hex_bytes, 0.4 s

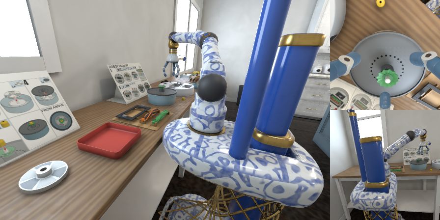R 58 152 1127, 0 100 0, -30 0 -95, 78, tips 0 -47 146, 41 24 146, -41 24 146. Base. Camera 360, 1 36 93, 100 -4 0

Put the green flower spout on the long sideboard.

55C9E0941801809752721800800800800800800800800800800800800
